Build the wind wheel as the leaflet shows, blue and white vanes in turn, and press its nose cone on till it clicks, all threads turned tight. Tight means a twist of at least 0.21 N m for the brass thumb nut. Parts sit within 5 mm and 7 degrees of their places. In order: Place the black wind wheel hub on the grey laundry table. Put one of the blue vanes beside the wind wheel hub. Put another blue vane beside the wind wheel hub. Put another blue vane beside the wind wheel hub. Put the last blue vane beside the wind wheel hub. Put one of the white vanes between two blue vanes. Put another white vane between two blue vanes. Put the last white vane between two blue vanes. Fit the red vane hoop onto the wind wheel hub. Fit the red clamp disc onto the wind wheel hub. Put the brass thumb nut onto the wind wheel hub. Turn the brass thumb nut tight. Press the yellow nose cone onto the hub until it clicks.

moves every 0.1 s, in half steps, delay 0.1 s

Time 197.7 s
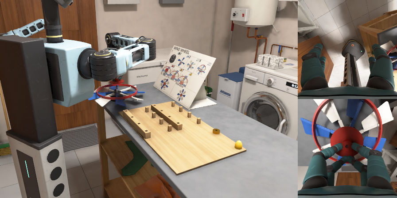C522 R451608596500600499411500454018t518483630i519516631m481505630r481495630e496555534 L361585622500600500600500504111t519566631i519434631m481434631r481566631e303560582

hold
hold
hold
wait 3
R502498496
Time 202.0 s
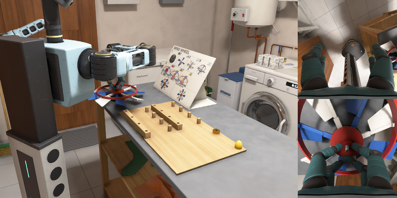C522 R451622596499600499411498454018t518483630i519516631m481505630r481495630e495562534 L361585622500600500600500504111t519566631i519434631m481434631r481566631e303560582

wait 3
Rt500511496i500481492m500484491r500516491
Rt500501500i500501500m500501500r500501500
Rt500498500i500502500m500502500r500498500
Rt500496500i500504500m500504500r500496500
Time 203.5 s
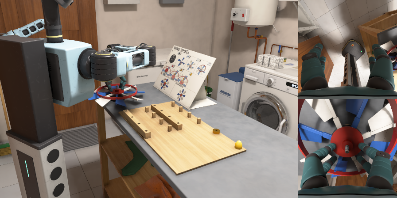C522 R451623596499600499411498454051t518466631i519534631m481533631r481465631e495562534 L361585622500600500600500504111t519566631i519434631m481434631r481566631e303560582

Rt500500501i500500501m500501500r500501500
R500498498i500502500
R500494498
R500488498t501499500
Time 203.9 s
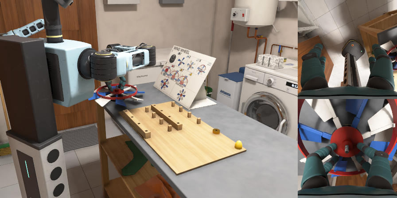C522 R451622596499600499411498454048t518468631i519531631m481531631r481469631e495562534 L361585622500600500600500504111t519566631i519434631m481434631r481566631e303560582

R502474498
R502456496
R505438492500496500500
R511422487500492500500
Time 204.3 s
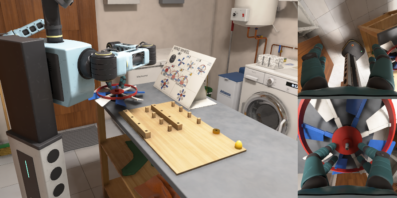C522 R451620596499600499411498454050t519467631i519533631m481533631r481467631e496561534 L361585622500600500600500504111t519566631i519434631m481434631r481566631e303560582

R532420468500482500500t499500500
R560430442500468500500
R590448414500454500500
R613464391500440500500e599482394
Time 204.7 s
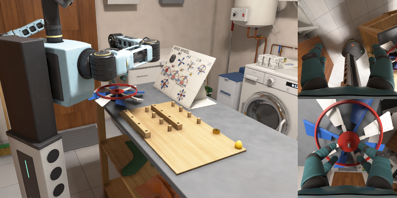C522 R456607591499600499416499445050t518467631i519533631m481533631r481467631e500555530 L361585622500600500600500504111t519566631i519434631m481434631r481566631e303560582

R628476376498432500500
R635486369498428500500
R637492367498426500500
R639498367498426498500
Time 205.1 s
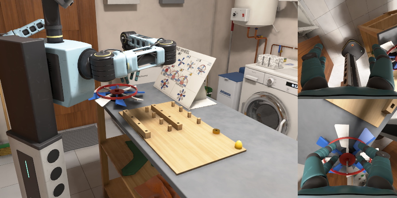C522 R476603573499600500440499420050t518467631i519533631m481533631r481467631e516553512 L361585622500600500600500504111t519566631i519434631m481434631r481566631e303560582

R641500369498424498500
R643500369498424498500
R643500369498424498500
R643500369498426498500
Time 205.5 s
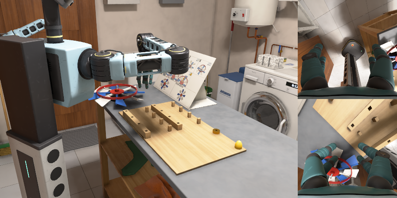C522 R495603556499600500472500404050t518467631i519533631m481533631r481467631e525556486 L361585622500600500600500504111t519566631i519434631m481434631r481566631e303560582

R639502367498426498500
R637502363496426498500
R636502361498424498500
R634500361498424498500
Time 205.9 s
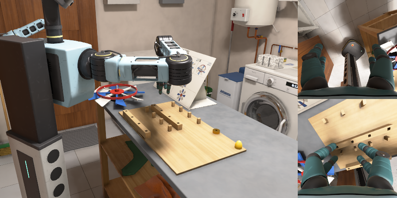C522 R519603534500600500516500401050t518467631i519533631m481533631r481467631e524558461 L361585622500600500600500504111t519566631i519434631m481434631r481566631e303560582

R634500361498424500500
R635500363498426500500
R637504365498426498500
R637512365498426498500
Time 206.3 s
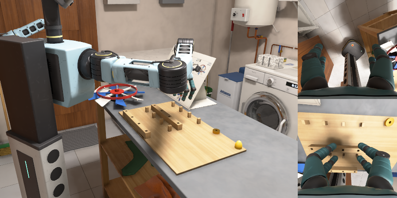C522 R537603516500600500549500413050t518467631i519533631m481533631r481467631e517559443 L361584621500600500600500504111t519566631i519434631m481434631r481566631e303560582

R635522367498426498500e473506460 Le500496500
R631532370500428498500e482508475
R616542385500438498500
R592554406498450498500
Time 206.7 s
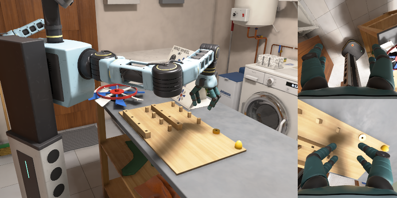C522 R560606494499600501581501442050t518467631i519533631m481533631r481467631e512559436 L361584621500600500600500504111t519566631i519434631m481434631r481566631e303559582

R564562434498464498500
R537568460
R517562479
R507550490
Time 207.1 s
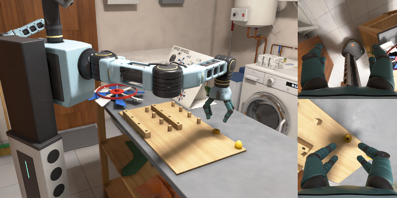C522 R570616484499600500591501458050t518467631i519533631m481533631r481467631e512560435 L361584621500600500600500504111t519566631i519434631m481434631r481566631e303559582

R500534496
hold
R498508498500500498500
hold
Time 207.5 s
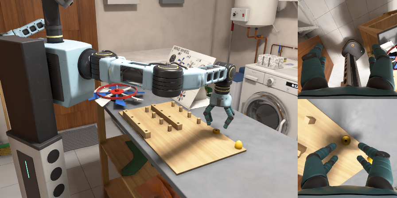C522 R571621484500600500591500459050t518467631i519533631m481533631r481467631e512560435 L361584621500600500600500504111t519566631i519434631m481434631r481566631e303559582

hold
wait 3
R496498502
hold
hold
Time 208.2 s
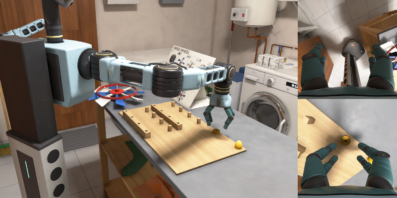C522 R571621484500600500591500459050t518467631i519533631m481533631r481467631e512560435 L361584621500600500600500504111t519566631i519434631m481434631r481566631e303559582

hold
hold
R496506500t500505500i500495500m500495500r500505500
R494514498
R492528497t500505500i500495500
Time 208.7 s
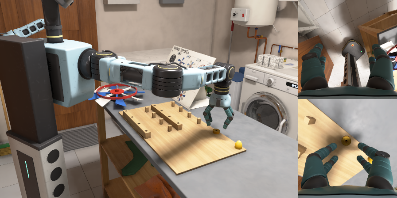C522 R570622484500600500591500459046t518469631i519531631m481531631r481468631e512560435 L361584621500600500600500504111t519566631i519434631m481434631r481566631e303559582

R490540497t500505500i500495500m500495500r500505500
R492548497t500505500i500495500m500495500r500505500
R492548497t500505500i500495500r500505500
R496538498t500505500i500495500m500496500r500505500
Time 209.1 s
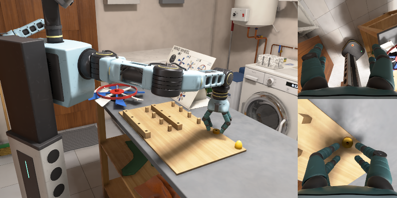C522 R569628484500600500591500459034t518475631i519525631m481526631r481474631e512560435 L361584621500600500600500504111t519566631i519434631m481434631r481566631e303559582

R496526498t500505500i500495500m500496500r500505500
Rt500505500i500495500m500496500r500505500
Rt500501500i500501500m500496500r500505500
Rm500496500r500505500
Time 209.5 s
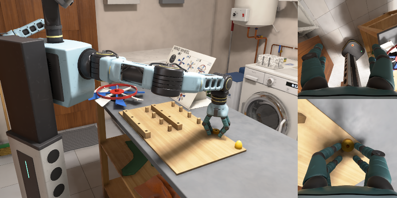C522 R569632484500600500591500459028t518479632i519523632m481522631r481479631e512560435 L361584621500600500600500504111t519566631i519434631m481434631r481566631e303559582

Ri500500499m500496500r500505500
R500500498m500496500r500505500
Rm500496500r500505500
Rm500496500r500505500
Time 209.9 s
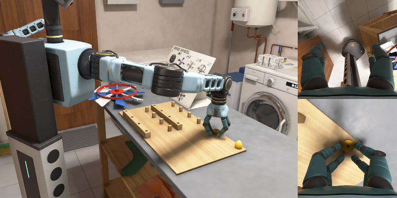C522 R569632484500600500591500459029t518479632i519524631m481517631r481485631e512560435 L361584622500600500600500504111t519566631i519434631m481434631r481566631e303559582

Ri500500501m500496500r500505500
Rm500501500r500505500
Rr500505500
Rr500505500
